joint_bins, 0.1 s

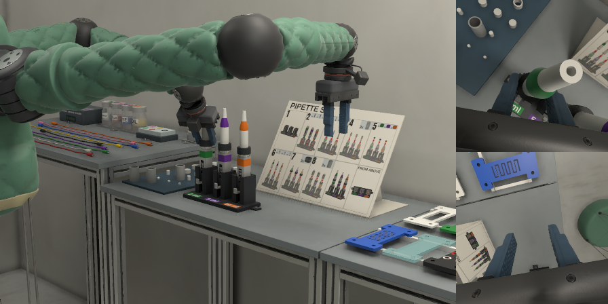R joints 123 70 -122 101 -80 87 -67, 731 -546 274, 0 0 -100, -100 -7 0, 46. L joints 97 22 -105 111 61 -93 -60, 749 -26 171, 51 26 -82, 46 -89 0, 37. Torso joints 707. Camera -619 -1731 591, 64 74 -20, 76 -65 0

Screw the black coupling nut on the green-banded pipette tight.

128 128 128 128 128 128 128 106 130 130 127 131 125 135 120 66 127
